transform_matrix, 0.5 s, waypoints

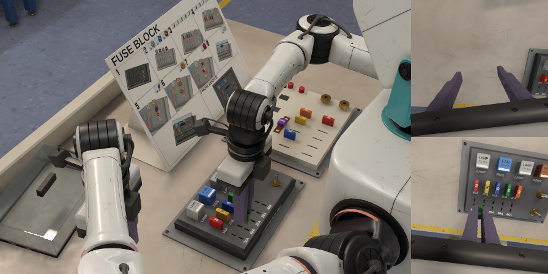R 320 73 73, 0 -1 -100, 12 -99 1, 8. L 391 335 146, 0 0 -100, 32 -95 0, 80. Base. Camera -100 726 953, 46 -59 -66, -79 -62 0
right matrix: 0.992 0.124 -0.005 0.320 0.124 -0.992 -0.007 0.073 -0.005 0.006 -1.000 0.073; gripper: 0.008
left matrix: 0.948 0.317 -0.001 0.391 0.317 -0.948 -0.004 0.335 -0.003 0.003 -1.000 0.146; gripper: 0.080
base: 0.000 0.000 0.000

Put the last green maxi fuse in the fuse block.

right matrix: 0.992 0.123 0.000 0.319 0.123 -0.992 -0.001 0.087 0.000 0.001 -1.000 0.053; gripper: 0.000
left matrix: 0.948 0.317 -0.001 0.391 0.317 -0.948 -0.005 0.334 -0.003 0.005 -1.000 0.146
